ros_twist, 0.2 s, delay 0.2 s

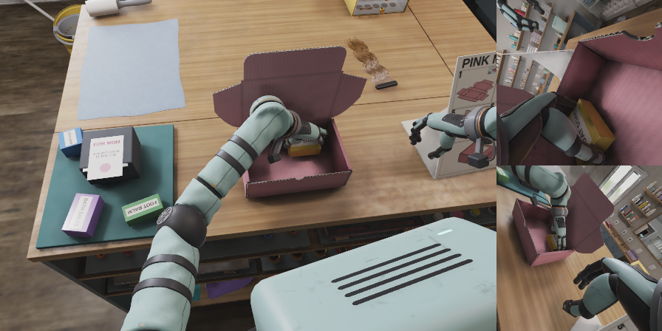R 463 -313 1034, 0 0 -100, 91 42 0, 30, tips 13 18 104, 18 61 105, 4 60 105. L 603 -108 893, 30 -5 -95, -1 100 -5, 78, tips 13 4 105, 18 -89 104, 3 -85 106. Base. Camera 105 112 1606, 53 -8 -84, -13 -99 1

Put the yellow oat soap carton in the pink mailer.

right_twist: {linear: {x: 0.000, y: 0.000, z: 0.000}, angular: {x: 0.00, y: 0.00, z: 0.00}}
right_gripper: {position: 0.030}
right_thumb: {thumb_x: 0.000, thumb_y: 0.000, thumb_z: 0.000}
right_index: {index_x: 0.000, index_y: 0.000, index_z: 0.000}
right_middle: {middle_x: 0.000, middle_y: 0.000, middle_z: 0.000}
left_twist: {linear: {x: 0.001, y: 0.000, z: -0.002}, angular: {x: 0.01, y: -0.02, z: 0.00}}
left_gripper: {position: 0.063}
left_thumb: {thumb_x: 0.000, thumb_y: 0.000, thumb_z: 0.000}
left_index: {index_x: 0.000, index_y: 0.000, index_z: 0.000}
left_middle: {middle_x: 0.000, middle_y: 0.000, middle_z: 0.000}
cmd_vel: {linear: {x: 0.000, y: 0.000}, angular: {z: 0.00}}
